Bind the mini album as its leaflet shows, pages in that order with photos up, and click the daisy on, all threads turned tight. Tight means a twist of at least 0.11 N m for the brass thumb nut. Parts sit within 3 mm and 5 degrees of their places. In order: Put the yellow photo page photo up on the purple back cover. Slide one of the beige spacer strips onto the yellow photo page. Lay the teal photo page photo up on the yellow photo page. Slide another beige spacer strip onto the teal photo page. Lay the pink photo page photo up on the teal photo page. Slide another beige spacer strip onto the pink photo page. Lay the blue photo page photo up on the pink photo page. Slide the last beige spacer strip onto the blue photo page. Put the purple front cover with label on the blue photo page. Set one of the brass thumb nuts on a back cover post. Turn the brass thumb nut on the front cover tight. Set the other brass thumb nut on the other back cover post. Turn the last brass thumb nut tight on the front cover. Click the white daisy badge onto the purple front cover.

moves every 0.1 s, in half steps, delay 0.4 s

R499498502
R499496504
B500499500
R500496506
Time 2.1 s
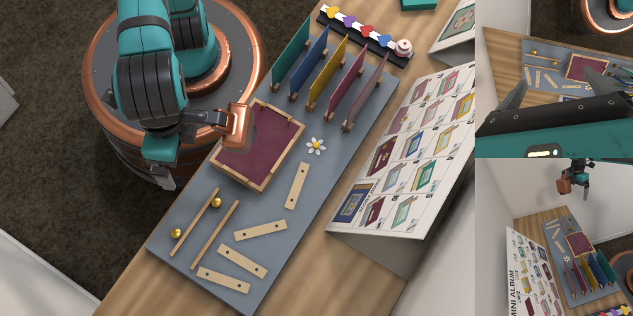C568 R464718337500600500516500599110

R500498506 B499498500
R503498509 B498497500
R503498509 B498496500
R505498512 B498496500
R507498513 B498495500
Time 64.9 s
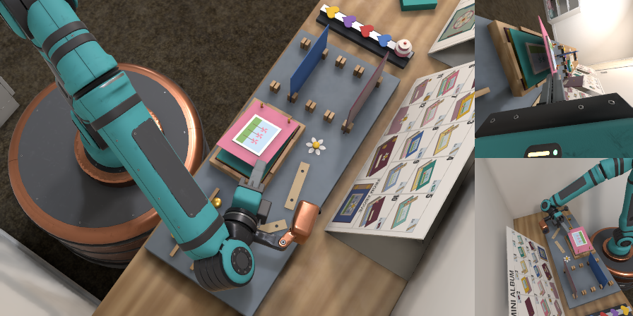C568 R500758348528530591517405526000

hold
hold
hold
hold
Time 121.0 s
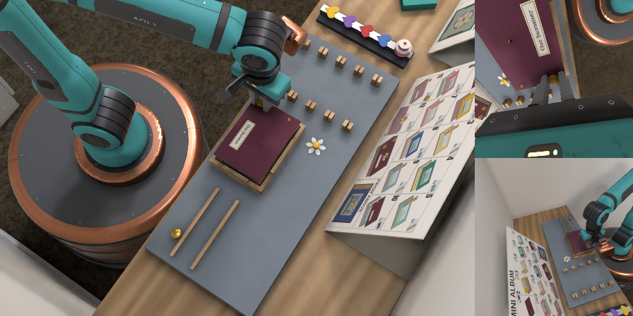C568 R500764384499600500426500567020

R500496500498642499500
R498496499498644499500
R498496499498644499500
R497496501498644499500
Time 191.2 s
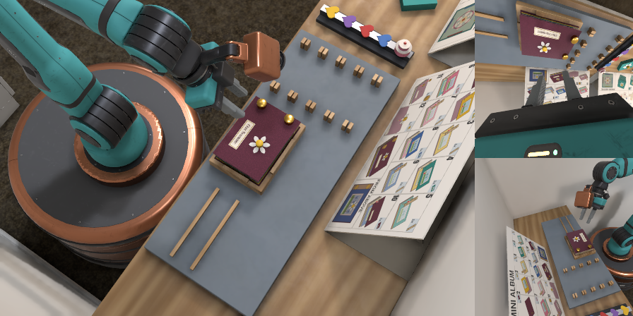C568 R492731367551586494511500599034

done
